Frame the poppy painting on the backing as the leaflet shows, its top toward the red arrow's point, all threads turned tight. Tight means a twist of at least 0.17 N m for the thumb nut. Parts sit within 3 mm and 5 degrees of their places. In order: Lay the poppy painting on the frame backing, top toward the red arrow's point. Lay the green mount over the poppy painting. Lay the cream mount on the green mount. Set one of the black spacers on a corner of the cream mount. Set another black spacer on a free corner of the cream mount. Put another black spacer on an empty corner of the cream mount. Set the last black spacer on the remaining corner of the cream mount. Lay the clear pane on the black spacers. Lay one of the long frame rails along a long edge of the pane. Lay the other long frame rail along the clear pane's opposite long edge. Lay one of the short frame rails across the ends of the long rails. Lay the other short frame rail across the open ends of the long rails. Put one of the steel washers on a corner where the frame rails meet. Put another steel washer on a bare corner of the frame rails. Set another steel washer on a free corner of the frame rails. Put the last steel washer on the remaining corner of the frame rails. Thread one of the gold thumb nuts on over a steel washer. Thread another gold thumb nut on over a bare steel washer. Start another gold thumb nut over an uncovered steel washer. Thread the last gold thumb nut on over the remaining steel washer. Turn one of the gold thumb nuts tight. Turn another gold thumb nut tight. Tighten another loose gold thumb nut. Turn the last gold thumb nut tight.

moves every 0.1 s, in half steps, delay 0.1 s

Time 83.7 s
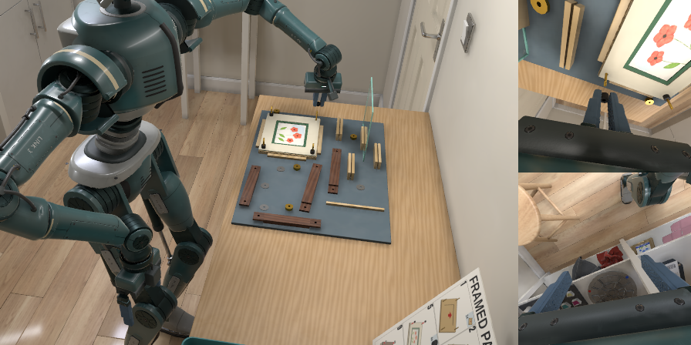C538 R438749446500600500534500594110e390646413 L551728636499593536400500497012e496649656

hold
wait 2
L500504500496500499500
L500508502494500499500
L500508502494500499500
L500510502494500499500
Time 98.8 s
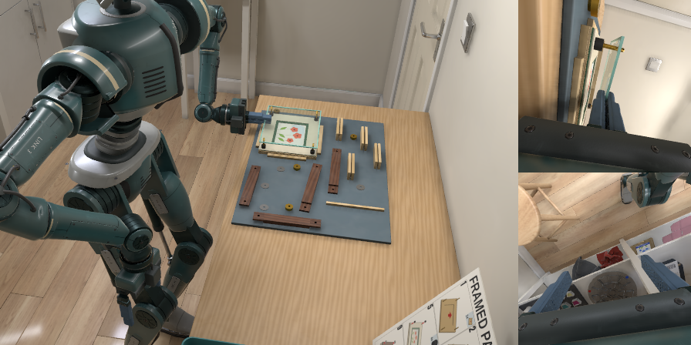C538 R438749446500600500534500594110e389647414 L513737623599499486499400500002e462671666

L500508498
L500506500
L500506500
L500506500
L500506502
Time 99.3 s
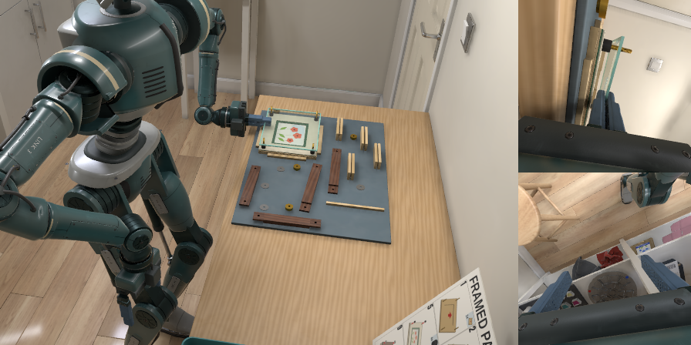C538 R438749446500600500534500594110e389647414 L513739623599499486499400500002e461673666

L500504500
L500504498
hold
hold
L500498500500500498510
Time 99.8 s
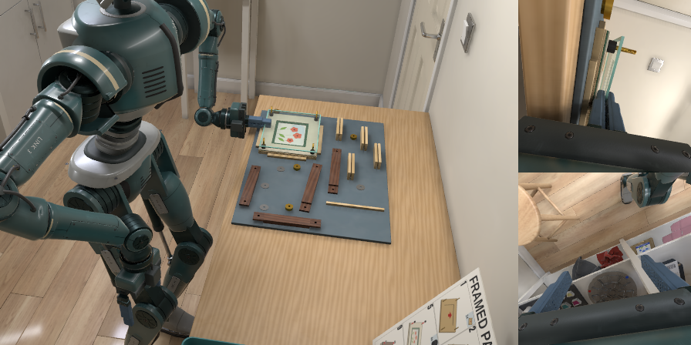C538 R438749446500600500534500594110e389647414 L513740623599499486499400500002e461674665

L500496500500500500507
L496492501
L482496502
L469498506
L455498508
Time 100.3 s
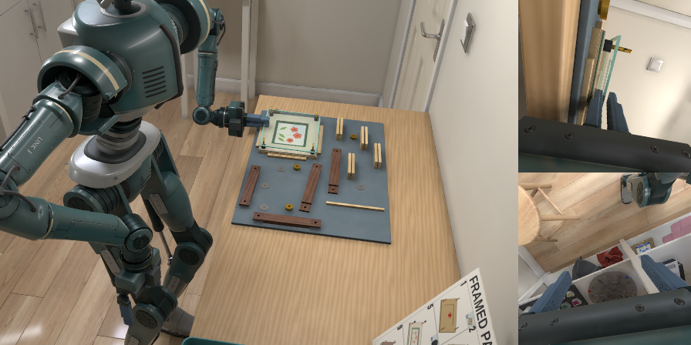C538 R438749446500600500534500594110e389647414 L511739623599499486499400500009e461673666

L450494506
L462468503500502498500
L477440493501508496532
L497426462504528487500
L510420432507552477500
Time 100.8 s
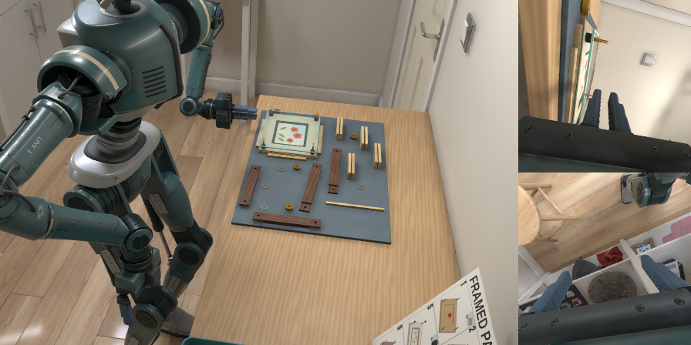C538 R438749446500600500534500594110e389647414 L501730622598497480497400499018e460668668

L516420417511564472500
L517422411510568470500
L515426409510570470500
L515430409512570468500
L516436407512568464500
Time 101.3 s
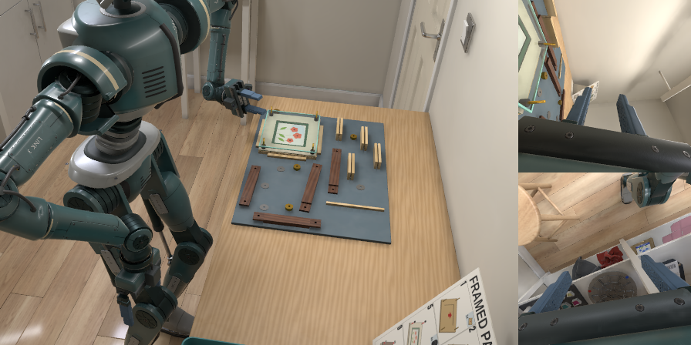C538 R438749446500600500534500594110e389647414 L505709599565479427470405500041e471653669

L518448405511564462500
L524464404513558456500
L528478402512554450500
L534492403510548448500
L538504404510542448500
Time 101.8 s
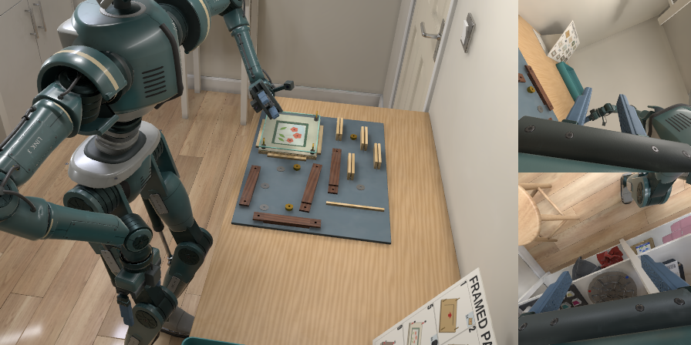C538 R438749446500600500534500594110e389647414 L511698571500476403434427519041e476661666

L539510406516538448500
L539510406524540449500e572556432
L539510406536542451500e591524426
L538510415551542453500
L539506423563540456500
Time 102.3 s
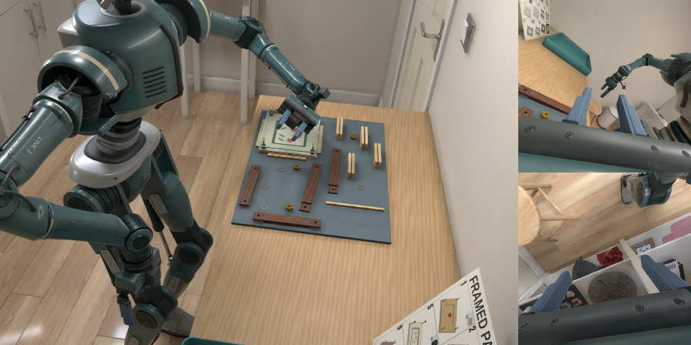C538 R438749446500600500534501594110e389647414 L521701548460506408418453533041e491675651

L538504433569538457500
L539506443571534459500
L538510453573528458500
L532530466573520453500
L526552481570512445500
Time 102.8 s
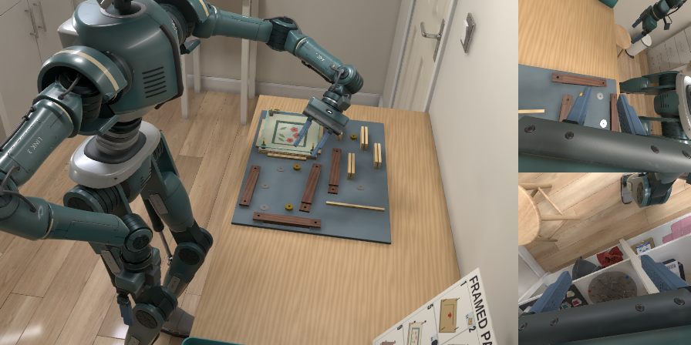C538 R438749446500600500534501594110e389647414 L532704532452573452413464533041e516663624

L520576499563506438500
L514588518553500439500
L512588535536498451500
L516580546522498467500
L519572556512500484500
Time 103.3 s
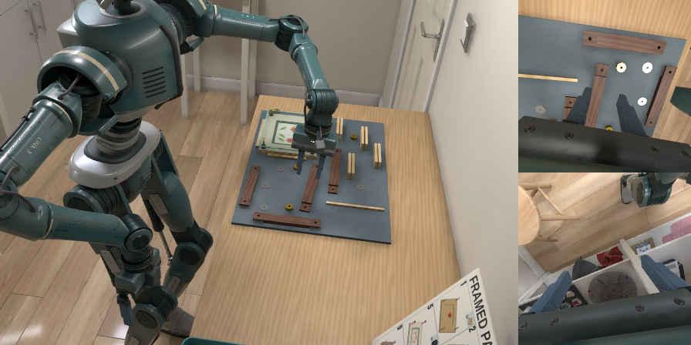C538 R438749446500600500534500594110e389647414 L537728537498600499403499524041e522657609

L519558554503500496500
L513542543
L509528527
L504518514
L501512504
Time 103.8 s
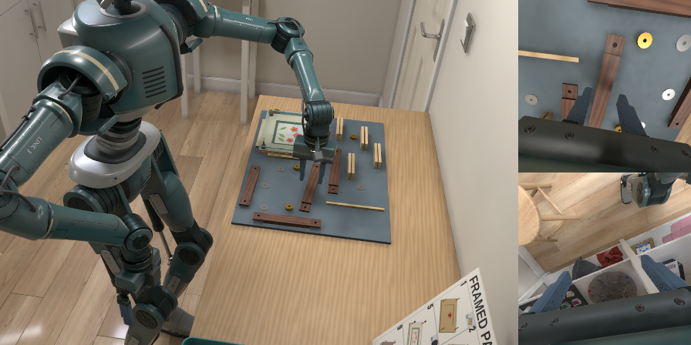C538 R438749446500600500534500594110e389647414 L540738547500600500403500525041e520660615

hold
hold
hold
L502516498
L502532498
L500534498
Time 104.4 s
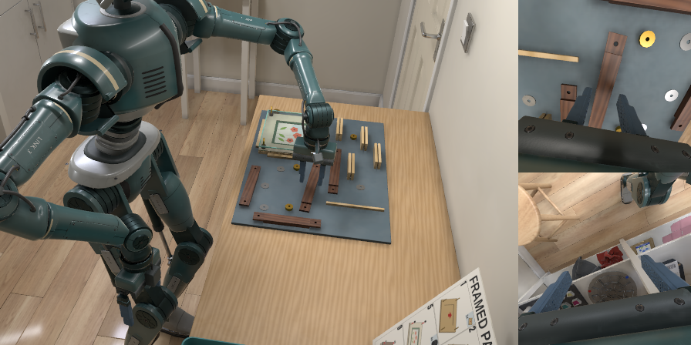C538 R438749446500600500534500594110e389647414 L540742547500600501403500525041e520663614

L500526498
L500518500
L500512500
hold
hold
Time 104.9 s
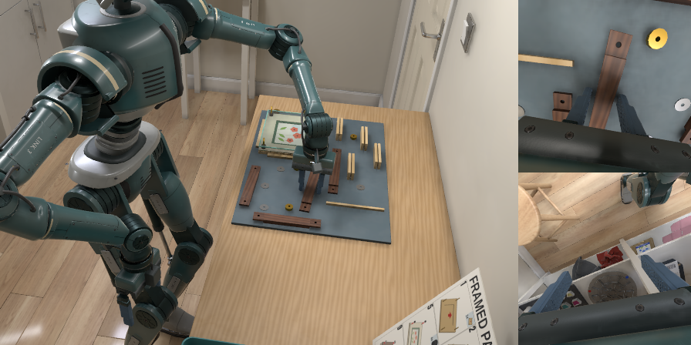C538 R438749446500600500534500594110e389647414 L540747546500600501403500525041e519665613

L500500500498500498460
hold
L500500500500500500500
hold
hold
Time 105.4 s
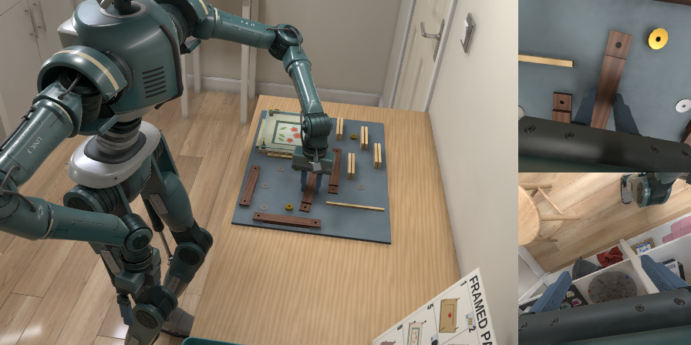C538 R438749446500600500534500594110e389647414 L540747546501600500403501525027e519665613

hold
L500496500
L500482502e504484501
L501464504
L502442512
L504428528
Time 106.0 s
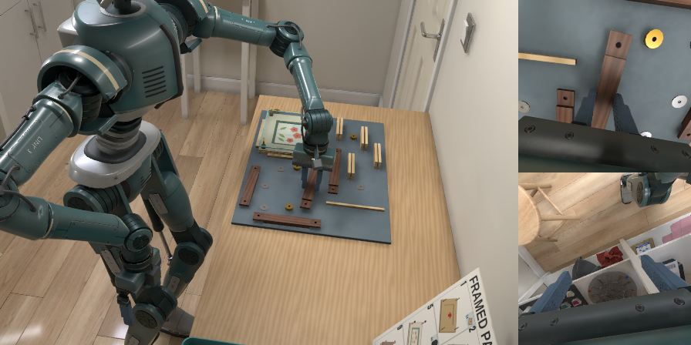C538 R438749446500600500534500594110e389646414 L540743547501600500403501525027e520662614

L507432554500498502500
L508448576500496502500
L512468591500494500500
L512484597502494500500
L512490597502496502500
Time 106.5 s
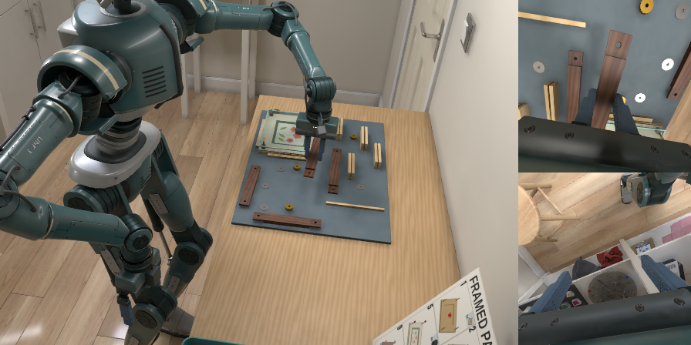C538 R438749446500600500534500594110e389646414 L542728563501600500402501522027e516653631

L513490599500496502500
L513490599500494500500
L512490597500494500500
L513490599500494500500
L512494593
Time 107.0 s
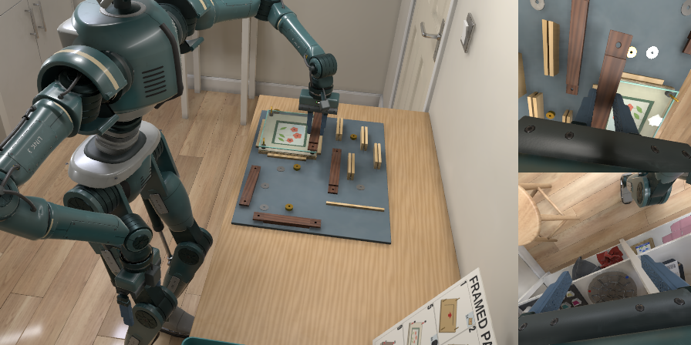C538 R438749446500600500534500594110e389646414 L546725591500600500401500517027e503649649

L509514571502496500500
L508534547
L505538524
L501532508
L500522498
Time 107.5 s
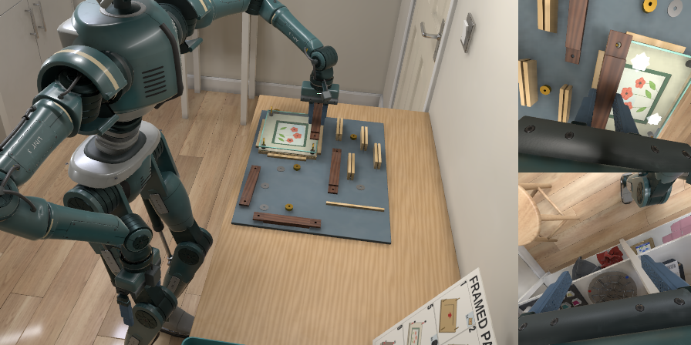C538 R438749446500600500534500594110e389646414 L548730608500600501401500514027e496649656

L500512498
L500506500
hold
hold
hold
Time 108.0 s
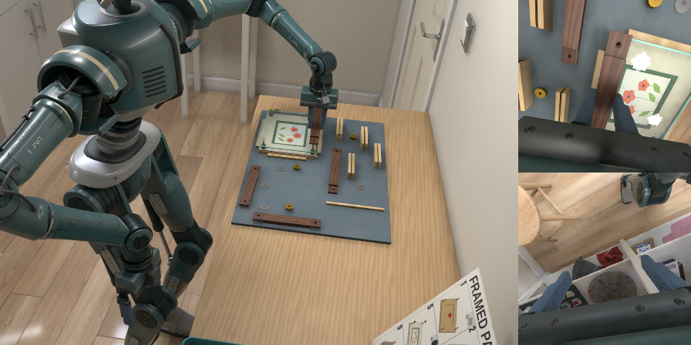C538 R438749446500600500534500594110e389646414 L548733608500600501401500514027e497650655

L500500498500500502500
L500500498501500506500e509496493
L500500498501500508500e509494493
L498500498501500508500
L498504500501500506500
L500508500
